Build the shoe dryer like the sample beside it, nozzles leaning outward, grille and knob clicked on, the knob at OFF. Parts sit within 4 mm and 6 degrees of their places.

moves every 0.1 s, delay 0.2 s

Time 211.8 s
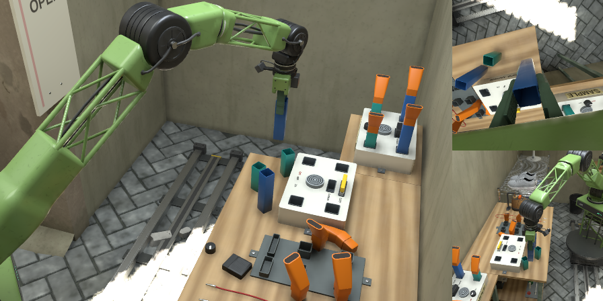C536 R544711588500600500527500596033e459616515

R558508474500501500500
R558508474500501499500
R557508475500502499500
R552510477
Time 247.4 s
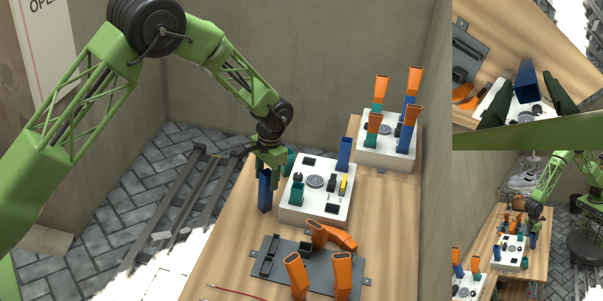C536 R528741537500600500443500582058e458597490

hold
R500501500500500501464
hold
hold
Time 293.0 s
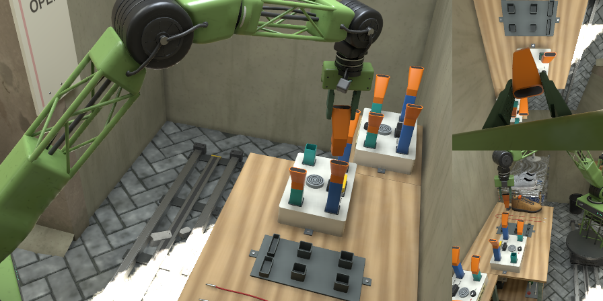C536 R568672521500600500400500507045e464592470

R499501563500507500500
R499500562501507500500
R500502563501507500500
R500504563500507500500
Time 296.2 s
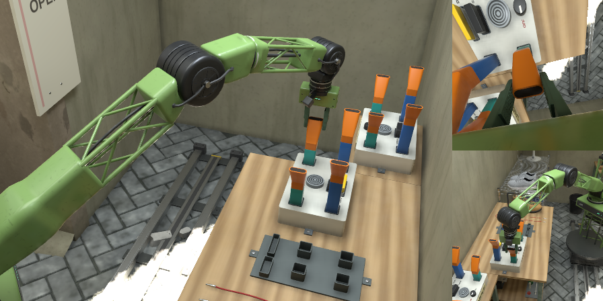C536 R567723584500600500405500531048e478639515

hold
hold
R500498500
R500487500
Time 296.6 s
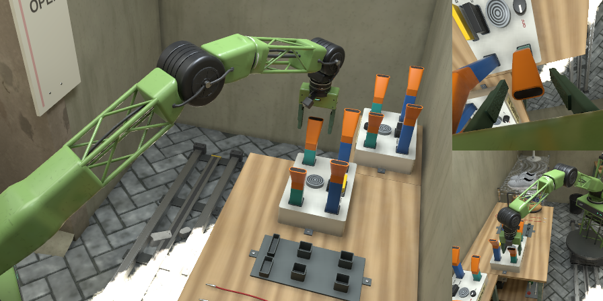C536 R567724584500600500405500531082e477639515

R499474499
R496459497
R492451494
R481453486
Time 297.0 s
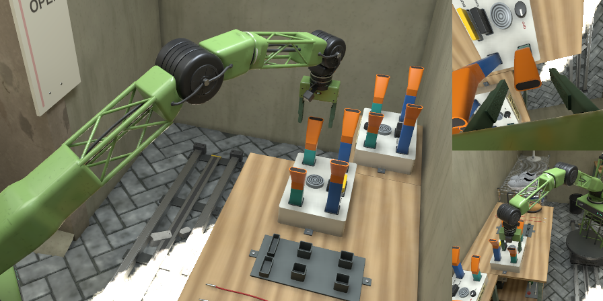C536 R567716584500600500405500531082e477637514

R471460478
R466462474
R465464473
R467467475
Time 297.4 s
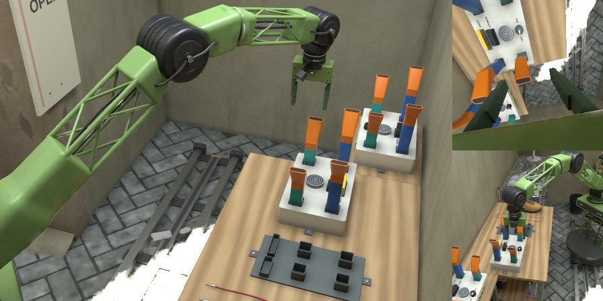C536 R558697577501600500405501531082e469620508

R470470478
R478478484
R486486489
R494494495
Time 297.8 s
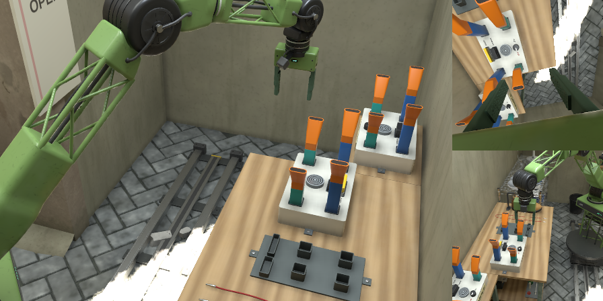C536 R544683566501600500405501531082e455599498

hold
hold
hold
hold
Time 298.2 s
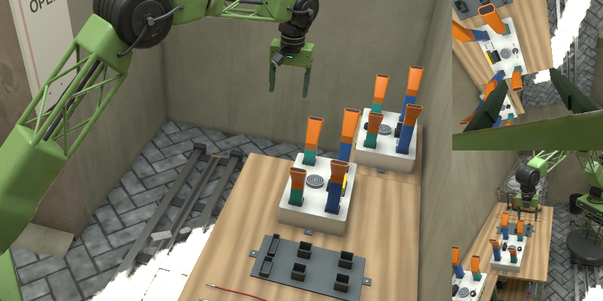C536 R542680565500600500405500531082e452595495

hold
hold
hold
hold
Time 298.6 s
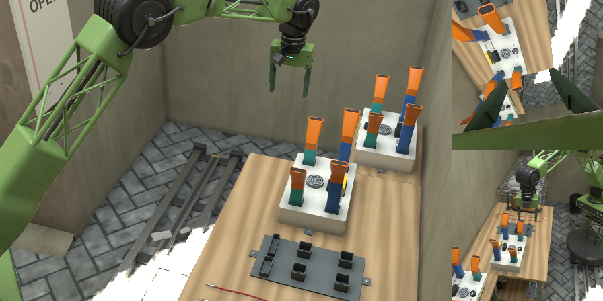C536 R542680565500600500405500531082e452595495

hold
hold
hold
hold
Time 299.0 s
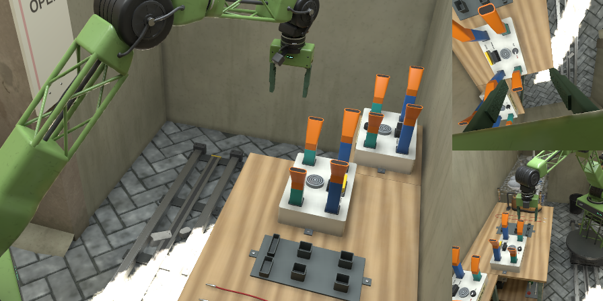C536 R542680565500600500405500531082e452595495

hold
hold
hold
hold
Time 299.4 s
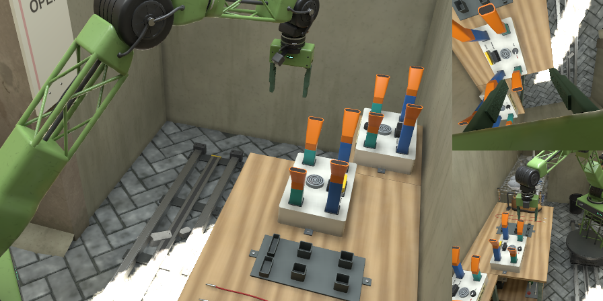C536 R542680565500600500405500531082e452595495

done
